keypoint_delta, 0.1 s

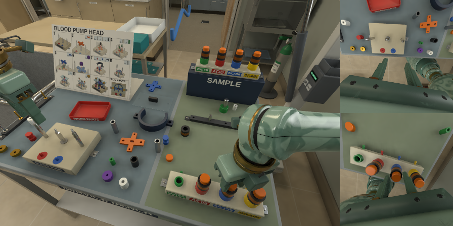R 154 408 162, 0 100 0, 97 0 26, 35. L -336 284 278, 0 100 0, 91 0 -43, 47. Base. Head 5 45. Camera 1366, 0 71 71, 100 0 0

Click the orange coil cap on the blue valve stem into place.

R500492500500499500500499500 L500500500 B500500500
